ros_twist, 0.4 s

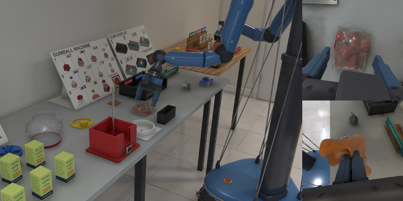R 483 10 970, -33 72 -61, 87 48 10, 7. L 205 656 832, -14 39 -91, 94 34 0, 94. Base. Camera -1175 1435 1508, 79 -47 -39, -49 -87 4

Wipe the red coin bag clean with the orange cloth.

right_twist: {linear: {x: 0.000, y: 0.000, z: 0.000}, angular: {x: 0.00, y: 0.00, z: 0.00}}
right_gripper: {position: 0.004}
left_twist: {linear: {x: -0.011, y: 0.031, z: -0.067}, angular: {x: -0.02, y: 0.00, z: 0.00}}
left_gripper: {position: 0.094}
cmd_vel: {linear: {x: 0.000, y: 0.000}, angular: {z: 0.000}}
